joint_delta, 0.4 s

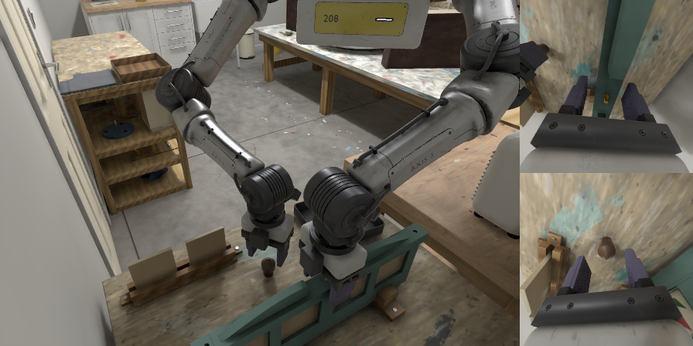R joints 48 27 -76 83 54 -79 66, 508 -133 892, 0 0 -100, 20 98 0, 56. L joints 77 0 -108 49 92 -68 4, 618 -8 977, 0 0 -100, 73 69 0, 56. Torso joints 510. Base. Camera 970 -24 1443, -79 -21 -58, -24 97 -2

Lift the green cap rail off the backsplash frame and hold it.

R503502503508503493502500 L493495500489497504495500 B500500500
